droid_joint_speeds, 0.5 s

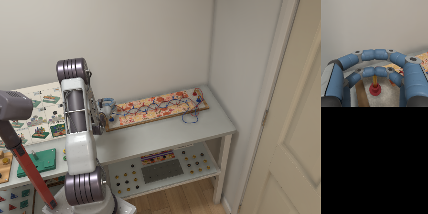R joints -40 45 130 16 -76 88, 825 359 92, 90 40 -16, 41 -91 1, 0, tips 18 -4 130, 18 5 131, -18 6 131, -18 -6 132. Torso joints 376. Camera -12 -548 1082, 62 41 -66, 51 -86 -5

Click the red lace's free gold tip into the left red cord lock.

[0.00, 0.03, 0.01, -0.01, -0.04, 0.01, 1.00, 0.000, 0.000, 0.000, 0.000, 0.000, 0.000, 0.000, 0.000, 0.000, 0.000, 0.000, 0.000, 0.000]
